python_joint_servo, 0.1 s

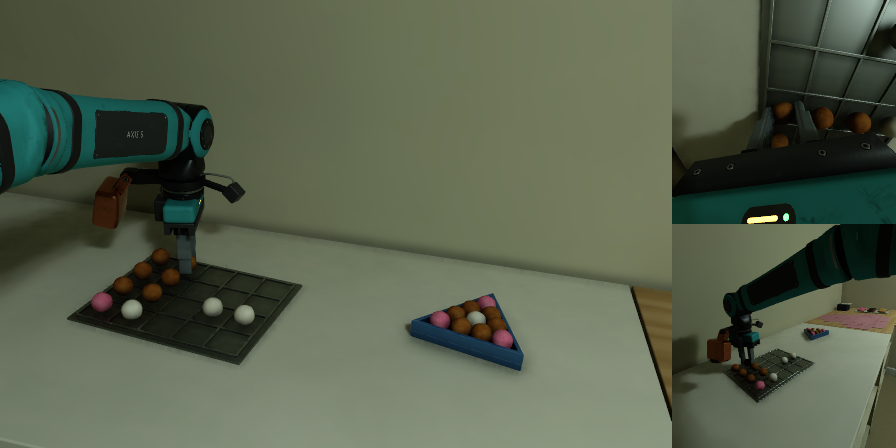R joints -20 26 80 0 74 -106, 849 292 24, 0 0 -100, -80 -59 0, 30. Camera 166 -444 558, 76 50 -42, 56 -83 5
arm.servo_j([-0.355, 0.446, 1.397, -0.002, 1.297, -1.853])
arm.gripper.move(0.030)

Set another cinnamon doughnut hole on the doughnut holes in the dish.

arm.servo_j([-0.355, 0.446, 1.397, -0.002, 1.298, -1.852])
arm.gripper.move(0.027)
